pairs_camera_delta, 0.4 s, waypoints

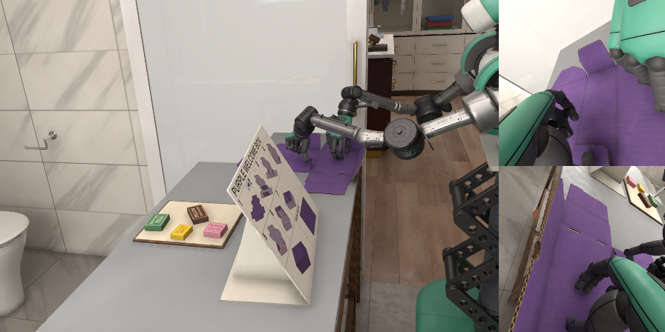R 340 -45 1705, 13 88 46, -61 43 -66, 40, tips 15 19 124, 24 73 125, 6 76 125, -10 40 66, -21 39 60. L 188 -27 1685, 5 89 45, 20 43 -88, 30, tips 17 -15 107, 16 -77 107, 6 -44 75, -10 -40 66, -21 -39 60. Base. Camera 645, -8 -92 -38

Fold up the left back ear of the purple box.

R: position x=+3 y=+18 z=+10 rotation rx=+1.5 ry=+1.0 rz=-2.0 grip=+12 thumb thumb_x=+0 thumb_y=+1 thumb_z=-1 index index_x=+2 index_y=+22 index_z=+1 middle middle_x=-1 middle_y=+3 middle_z=+3 ring ring_x=+0 ring_y=+0 ring_z=+0 little little_x=+0 little_y=+0 little_z=+0 | L: position x=-4 y=-3 z=-6 rotation rx=+0.0 ry=+0.0 rz=-0.1 grip=-1 thumb thumb_x=-1 thumb_y=+1 thumb_z=-1 index index_x=+0 index_y=+0 index_z=+0 middle middle_x=+0 middle_y=+0 middle_z=+0 ring ring_x=+0 ring_y=+0 ring_z=+0 little little_x=+0 little_y=+0 little_z=+0
